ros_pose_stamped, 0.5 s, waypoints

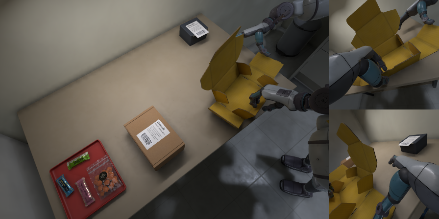R 715 -283 55, -5 81 -58, 100 2 -5, 119, tips 21 -44 130, 30 159 131, 6 160 132. L 616 2 67, 8 -4 -100, -92 37 -9, 20, tips 21 -38 153, 30 -79 154, 6 -77 155. Base. Camera 867 478 776, 18 -42 -89, -95 -31 -4
right_pose: {position: {x: 0.7148, y: -0.2828, z: 0.0552}, orientation: {x: -0.629, y: -0.629, z: -0.304, w: 0.342}}
right_gripper: {position: 0.1190}
right_thumb: {thumb_x: 0.0211, thumb_y: -0.0439, thumb_z: 0.1303}
right_index: {index_x: 0.0297, index_y: 0.1595, index_z: 0.1306}
right_middle: {middle_x: 0.0056, middle_y: 0.1601, middle_z: 0.1317}
left_pose: {position: {x: 0.6159, y: 0.0022, z: 0.0674}, orientation: {x: -0.558, y: 0.828, z: -0.040, w: 0.024}}
left_gripper: {position: 0.0198}
left_thumb: {thumb_x: 0.0215, thumb_y: -0.0378, thumb_z: 0.1533}
left_index: {index_x: 0.0301, index_y: -0.0792, index_z: 0.1544}
left_middle: {middle_x: 0.0060, middle_y: -0.0770, middle_z: 0.1546}
base: {forward: 0.0000, left: 0.0000, turn_left: 0.000}

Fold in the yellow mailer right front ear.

right_pose: {position: {x: 0.7148, y: -0.2825, z: 0.0553}, orientation: {x: -0.629, y: -0.629, z: -0.304, w: 0.342}}
right_thumb: {thumb_x: 0.0216, thumb_y: -0.0442, thumb_z: 0.1298}
right_index: {index_x: 0.0296, index_y: 0.1595, index_z: 0.1305}
right_middle: {middle_x: 0.0057, middle_y: 0.1601, middle_z: 0.1316}
left_gripper: {position: 0.0033}
left_thumb: {thumb_x: 0.0216, thumb_y: -0.0466, thumb_z: 0.1534}
left_index: {index_x: 0.0301, index_y: -0.0705, index_z: 0.1545}
left_middle: {middle_x: 0.0060, middle_y: -0.0674, middle_z: 0.1547}
base: {forward: 0.0000, left: -0.0001, turn_left: 0.000}
